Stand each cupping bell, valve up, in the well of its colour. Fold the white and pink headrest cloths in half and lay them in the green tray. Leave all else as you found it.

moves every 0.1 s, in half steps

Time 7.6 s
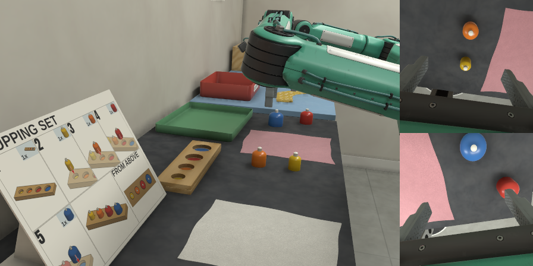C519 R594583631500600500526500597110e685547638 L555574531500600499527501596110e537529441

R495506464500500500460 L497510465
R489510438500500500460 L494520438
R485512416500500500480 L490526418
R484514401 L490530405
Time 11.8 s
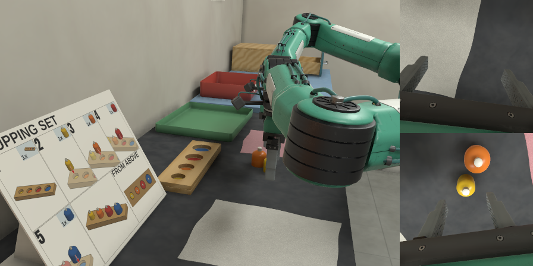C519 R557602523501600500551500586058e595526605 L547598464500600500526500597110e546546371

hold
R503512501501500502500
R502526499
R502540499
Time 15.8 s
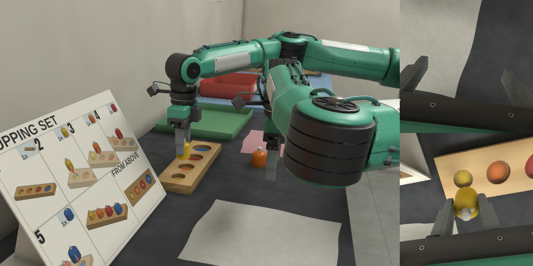C519 R493601494501600500527499596034e568539550 L547598463500600500526500597110e546546371

R492540501e497524480
R501520502
R503506501
hold
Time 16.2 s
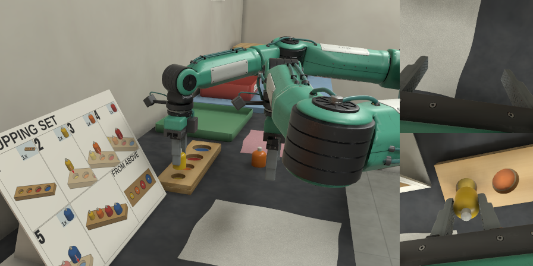C519 R491607494500600500526499596034e567542548 L547598463500600500526500597110e546546371

hold
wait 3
R505496502
hold
hold
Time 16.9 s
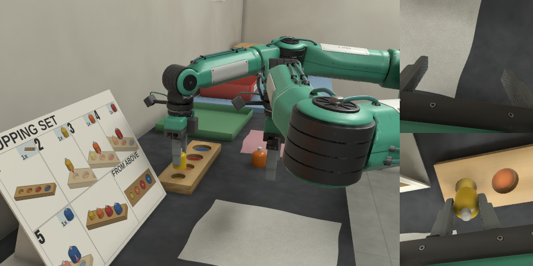C519 R491607494500600500526499596034e567542548 L547598463500600500526500597110e546546371

hold
R499514503
R497530503
R499530503
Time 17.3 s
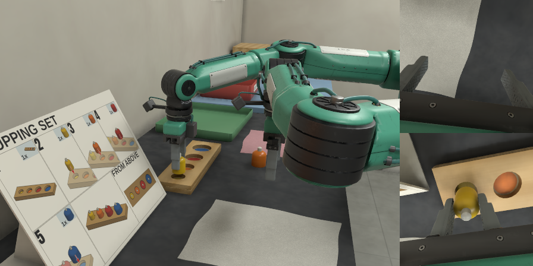C519 R491611494501600500526499596034e567544548 L547598463500600500526500597110e546546371

R501520502
R503516501
R503516501
R503516501
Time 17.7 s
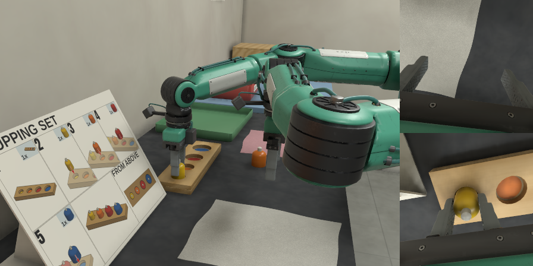C519 R490615495501600500526499596034e567547547 L547598463500600500526500597110e546546371

R503516501
hold
hold
R503502501
hold
R503498501
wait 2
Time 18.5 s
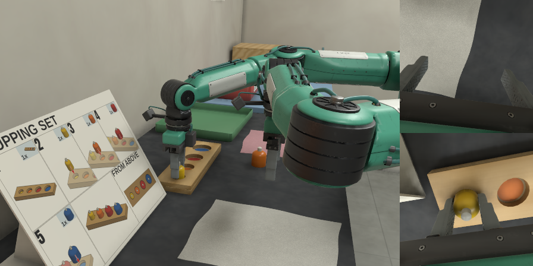C519 R490616495501600500526499596034e567548547 L547598463501600500526500597110e546546371

hold
R503498501500500500514
hold
hold
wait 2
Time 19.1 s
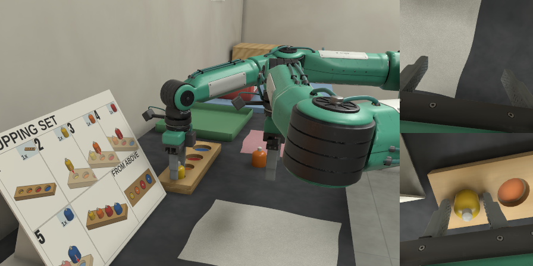C519 R490617495501600500526499596048e567548547 L547598463500600500526500597110e546546371

R503484503
R505468502
R506440504499500503500
R507416508499500503526
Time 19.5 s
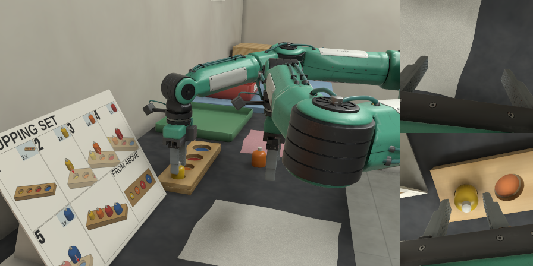C519 R491610495500600500526500596048e567545548 L547598463501600500526500597110e546546371

R525422531e508454544
R550448558e517458583
R565476582e527468612
R570494589499500498500 L501498504500500500460
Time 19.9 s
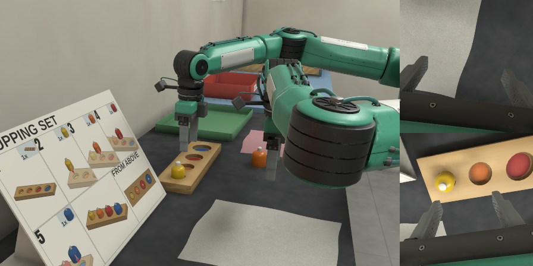C519 R499599505499600500526500596074e571535565 L547598463500600500526499597110e546546371

R572502588 L503500514500500500460
R571502586 L503500531500500500464
R572502588e550492597 L504502556
R573502590e557490594 L506502579
